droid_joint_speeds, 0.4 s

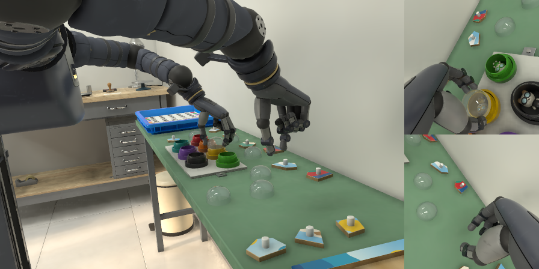R joints 107 82 -115 122 75 -47 21, 471 -310 137, 0 0 -100, 91 42 0, 12, tips 15 28 124, 15 66 125, 7 44 74, -10 41 66, -21 39 60. L joints 83 45 -103 117 48 -49 50, 488 87 57, 0 0 -100, -79 61 0, 47, tips 15 -14 125, 24 -75 126, 6 -77 126, -10 -42 56, -22 -42 51. Torso joints 665. Base. Camera 179 -829 301, 27 94 -22, 95 -30 -8

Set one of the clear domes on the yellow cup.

[0.00, 0.00, 0.00, 0.00, 0.00, 0.00, 0.00, 0.87, 0.000, 0.000, 0.000, 0.000, 0.000, 0.000, 0.000, 0.000, 0.000, 0.000, 0.000, 0.000, 0.000, 0.000, 0.000, 0.00, 0.00, 0.00, 0.00, 0.00, 0.00, 0.00, 0.41, 0.000, 0.023, 0.000, 0.000, -0.017, 0.001, 0.000, -0.019, 0.001, 0.000, 0.000, 0.000, 0.000, 0.000, 0.000, 0.000, 0.000, 0.000, 0.000]
